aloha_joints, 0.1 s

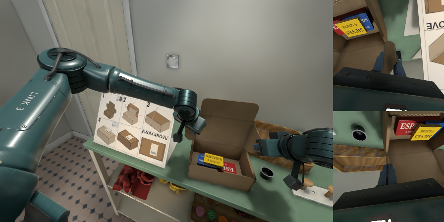R joints 112 46 -122 115 54 -43 68, 547 -142 161, 66 25 -71, -36 93 0, 2. L joints 113 30 -117 104 72 -60 61, 550 103 165, 54 -3 -84, 32 93 16, 24. Torso joints 407. Base. Camera 112 34 509, 80 33 -51, 38 -92 0
[1.971, 0.516, -2.045, 1.823, 1.262, -1.046, 1.057, 0.22, 1.956, 0.794, -2.121, 2.000, 0.948, -0.751, 1.184, 0.02, 0.407, 0.000, 0.000, 0.000]

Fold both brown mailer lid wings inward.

[1.946, 0.558, -2.052, 1.924, 1.042, -1.018, 1.362, 0.22, 1.931, 0.726, -2.079, 2.015, 0.896, -0.912, 1.383, 0.00, 0.406, 0.000, 0.000, 0.000]
